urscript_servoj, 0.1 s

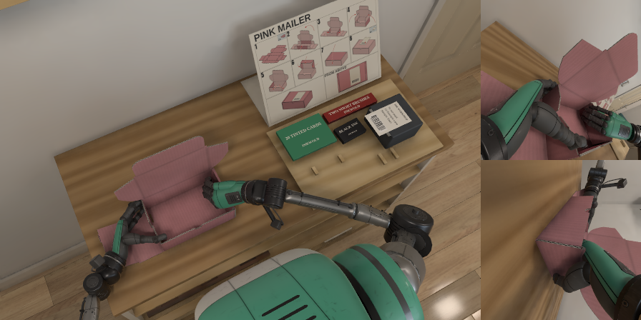R joints 30 50 -45 120 39 -41 -51, 503 -93 827, 74 -5 -67, 2 100 -5, 15, tips 15 31 124, 21 62 125, 3 61 125, -12 62 122, -27 64 109. L joints 14 49 -31 101 139 -24 -9, 490 102 852, 0 -99 -10, -100 -1 7, 96, tips 31 18 119, 22 -115 119, 4 -113 122, -13 -114 117, -26 -104 102. Torso joints 227. Base. Camera 38 93 2004, 39 -21 -90, -46 -89 1
servoj([0.5192, 0.8689, -0.7828, 2.1000, 0.6858, -0.7107, -0.8941]) # right
rq_move(215) # right
set_thumb([0.015, 0.031, 0.124]) # right
set_index([0.021, 0.062, 0.125]) # right
set_middle([0.003, 0.061, 0.125]) # right
set_ring([-0.012, 0.062, 0.122]) # right
set_little([-0.027, 0.064, 0.109]) # right
servoj([0.2367, 0.8467, -0.5341, 1.7545, 2.4285, -0.4228, -0.1509]) # left
rq_move(0) # left
set_thumb([0.031, 0.018, 0.119]) # left
set_index([0.022, -0.115, 0.119]) # left
set_middle([0.004, -0.113, 0.122]) # left
set_ring([-0.013, -0.114, 0.117]) # left
set_little([-0.026, -0.104, 0.102]) # left
set_torso([0.227])
set_base([0.000, 0.000, 0.0000])

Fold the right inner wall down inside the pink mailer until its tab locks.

servoj([0.5344, 0.8581, -0.7890, 2.0981, 0.6727, -0.7429, -0.8962]) # right
set_thumb([0.015, 0.031, 0.125]) # right
set_index([0.021, 0.064, 0.125]) # right
set_middle([0.004, 0.056, 0.125]) # right
set_ring([-0.012, 0.056, 0.121]) # right
set_little([-0.027, 0.057, 0.110]) # right
servoj([0.2209, 0.8076, -0.5158, 1.7199, 2.4340, -0.4605, -0.1984]) # left
set_thumb([0.015, 0.018, 0.120]) # left
set_index([0.021, -0.111, 0.120]) # left
set_middle([0.004, -0.111, 0.122]) # left
set_ring([-0.012, -0.114, 0.118]) # left
set_little([-0.028, -0.105, 0.102]) # left
